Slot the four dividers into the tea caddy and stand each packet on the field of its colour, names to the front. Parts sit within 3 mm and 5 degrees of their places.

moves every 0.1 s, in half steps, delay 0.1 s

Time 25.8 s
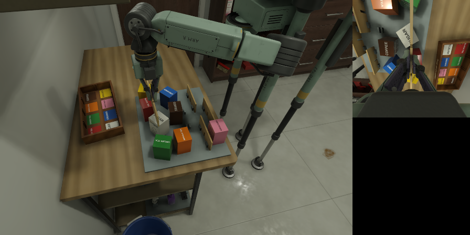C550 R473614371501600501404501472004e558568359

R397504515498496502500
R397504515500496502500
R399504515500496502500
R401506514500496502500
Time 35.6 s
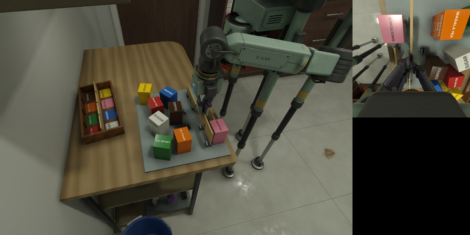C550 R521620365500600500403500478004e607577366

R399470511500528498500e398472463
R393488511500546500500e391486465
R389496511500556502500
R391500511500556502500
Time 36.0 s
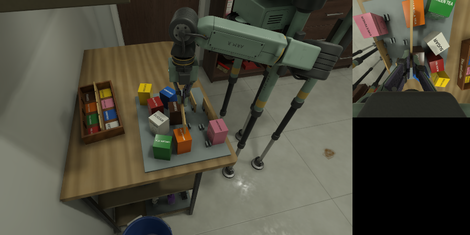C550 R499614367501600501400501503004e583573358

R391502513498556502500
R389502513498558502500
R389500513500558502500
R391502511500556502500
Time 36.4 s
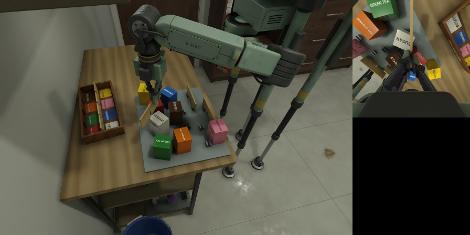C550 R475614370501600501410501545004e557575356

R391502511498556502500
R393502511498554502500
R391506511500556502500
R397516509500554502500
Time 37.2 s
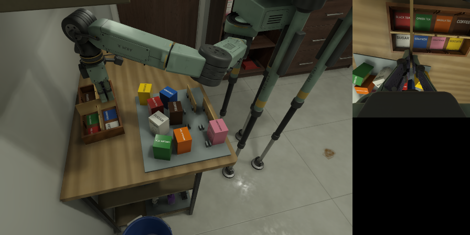C550 R436619374500600500461500592004e523580364

hold
hold
hold
hold
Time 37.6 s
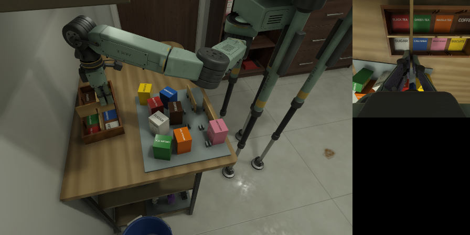C550 R436623374500600500464500593004e523582364

hold
R500504500500500502500
R500508500
R500510500498500502500
R502512500498502504500
R502512500498502506500
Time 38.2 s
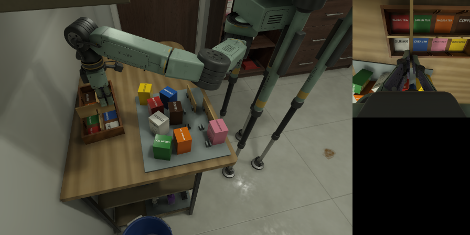C550 R436624374499600499464501593004e524583363

R502510500
R502510500500498504500
R502510500498500504500
R502510500498500504500
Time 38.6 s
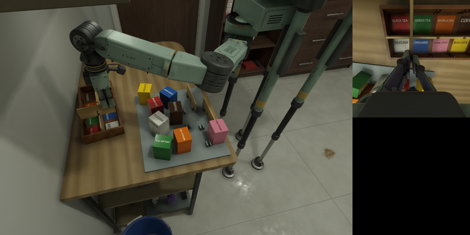C550 R436627374496600498464500593004e526584362

R502510500
R500512500
R500508500
R502504500500500498500
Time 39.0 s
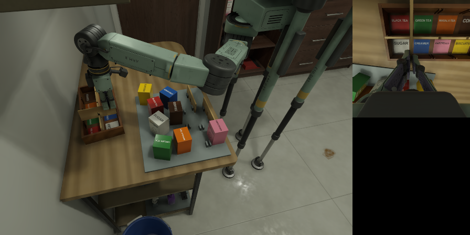C550 R436629374494600497464500593004e528585361

R500504500502500492500
R496504500505500488500
R496506500
R498506498
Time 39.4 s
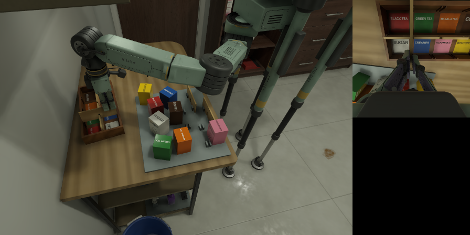C550 R436630374499600499464500593004e525586362

R498508498500500500500
R498512500
R500512500
R500510500
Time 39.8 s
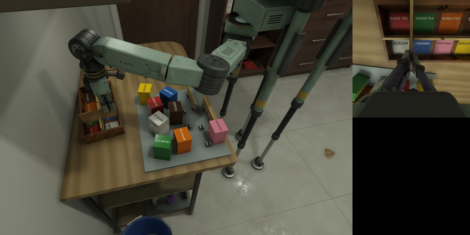C550 R436632374500600500464501593004e524587362

R500510500
R500512500
R500512500
R500510500
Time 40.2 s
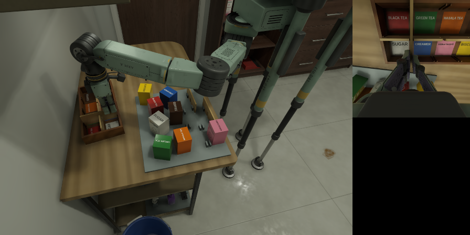C550 R436635374500600500464501593004e524588362

R500510500
R500512500
R500512500
R500508500
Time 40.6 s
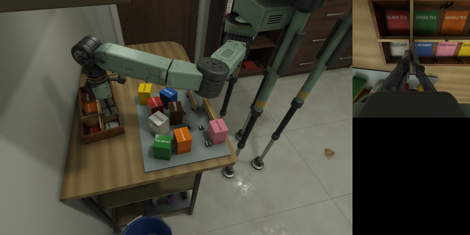C550 R436637374500600500464501593004e524589362

hold
hold
R500502500500500500513
hold
hold
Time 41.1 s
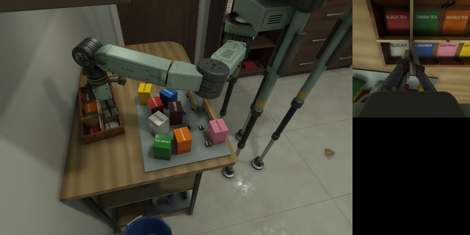C550 R436638374500600500464501593008e524590362

hold
hold
hold
R500492500
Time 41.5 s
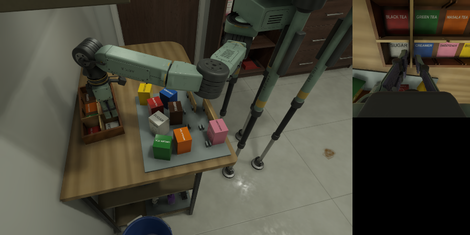C550 R436638374500600500464501593019e524590362

R500474500
R510454500500496500500
R536444506500482500500
R562446509500468500500
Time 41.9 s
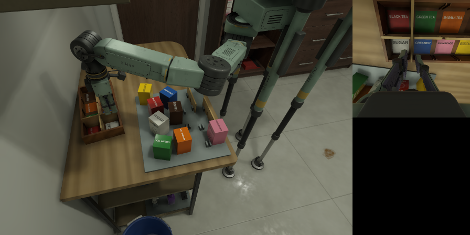C550 R438631374500600500461501592019e525587362

R584464512500460500500
R598480512502456500500
R607488515502454498500
R607494515502456498500
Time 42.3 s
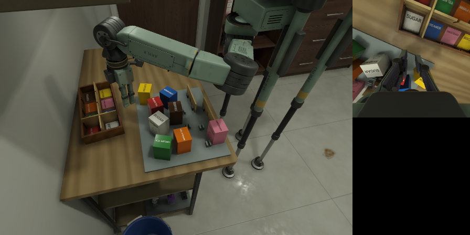C550 R460623377499600499432500573019e546581356

R607496515502456498500e601484489
R607498515502454498500
R607498515500454498500
R607498515500454498500
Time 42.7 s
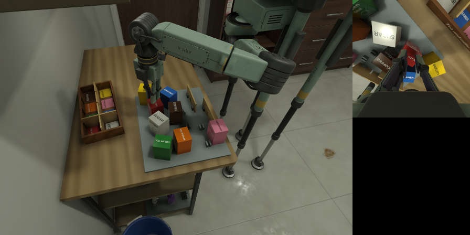C550 R483623380499600499411500546019e568578354

R607498517502454498500
R605500515502456498500
R605500515502456498500
R607498515502454498500e612492541
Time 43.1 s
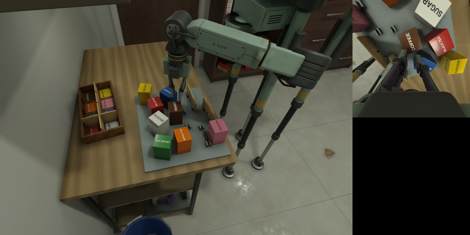C550 R506622384500600499401500514019e592577359

R605498515502454498500
R597502514502458498500
R578506512502466498500
R556512509502476498500
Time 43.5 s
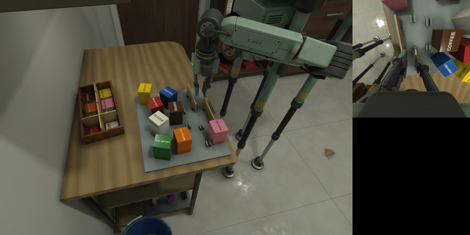C550 R527623387500600500401500483019e614578370

R530516505500488498500
R508516500500496500500
hold
hold
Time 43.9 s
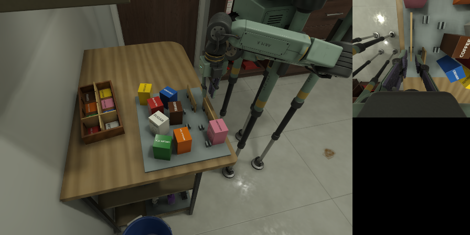C550 R530626387500600500403500477019e619580372

hold
R500516500
R500532500
R500542500e502510500
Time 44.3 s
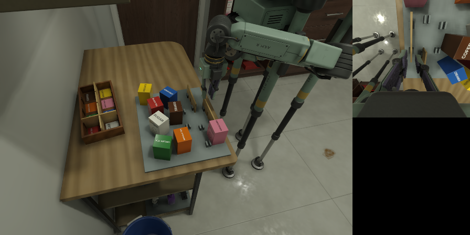C550 R531629387500600500403500478019e619582372

R500548500e502516498
R500542500e502518496
R500532500500500500500
R500518500
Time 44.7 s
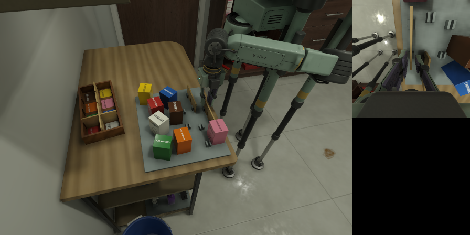C550 R530637387500600500403500478019e619584371

hold
R500500500
R500500500500500500481
hold
hold
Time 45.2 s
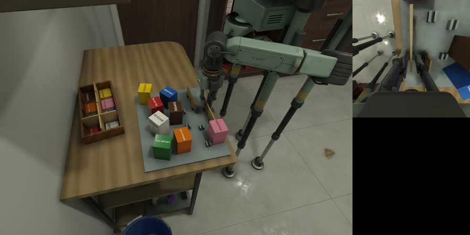C550 R530639387500600500403500478018e619585371

hold
hold
hold
hold
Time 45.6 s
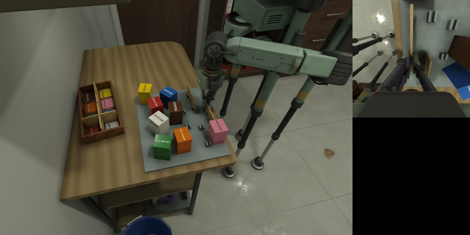C550 R530639387500600500403500478004e619585371

hold
R500476500
R498452500
R484430499
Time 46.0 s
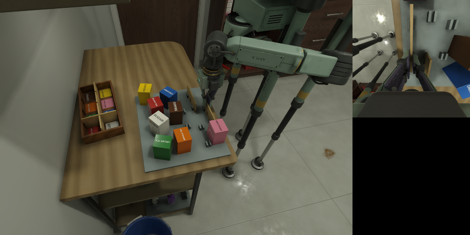C550 R530637387500600500403500478004e619584371

R462420500
R436432501500504500500
R410448502500510500500e403444468
R396468503500524500500e388458463
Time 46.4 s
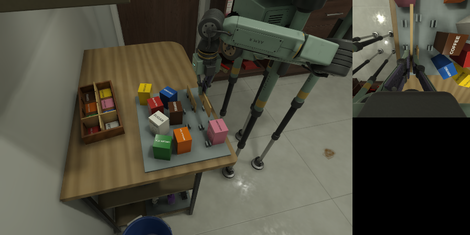C550 R520620387500600500402500480004e603571366

R392482503500540502500e384482463
R392490503500548502500
R392496503500548502500
R390500503500548502500
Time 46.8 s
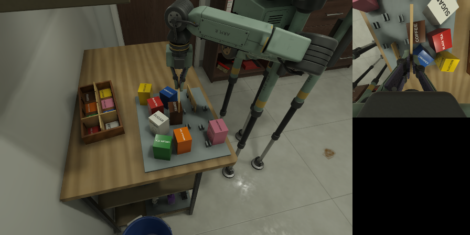C550 R496616388501600501400501509004e577569358

R390502501498548502500
R388502501498550502500
R390502503500550502500
R392502503500550502500
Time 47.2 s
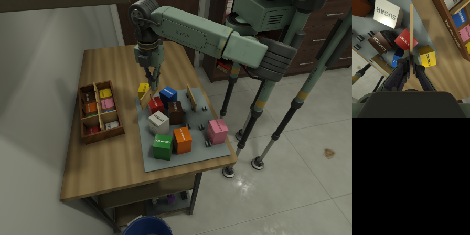C550 R475616388501600500409501540004e557571357

R390502503498550502500e399508521
R392502501498548502500
R390502501500548502500
R390508501500548502500
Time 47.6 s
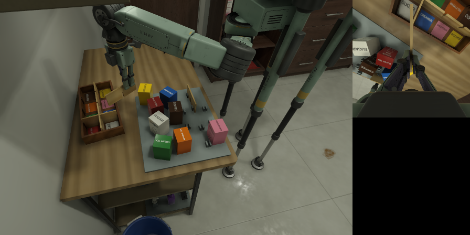C550 R448616389501600501433501574004e529575364

R396516501498548504500
R424528501498540504500
R450538500498530502500
R476536497498516502500
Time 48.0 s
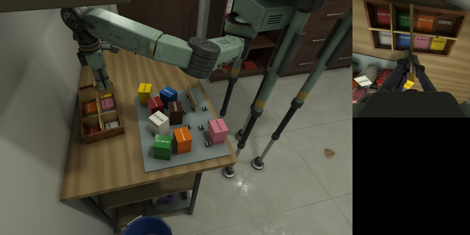C550 R430619390501600500457500590004e515578370

R494526498500506502500
R500512500
hold
hold
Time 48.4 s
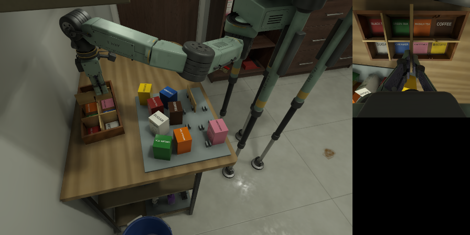C550 R427624390500600500464500593004e513581370

hold
hold
R500504500
R500508500498500502500
R500510502
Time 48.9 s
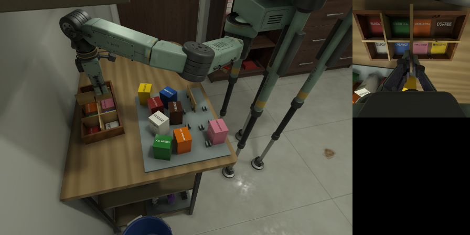C550 R427625390499600499464500593004e514581370

R502510502498500504500
R502512500500500506500
R502510500
R500510500498500504500
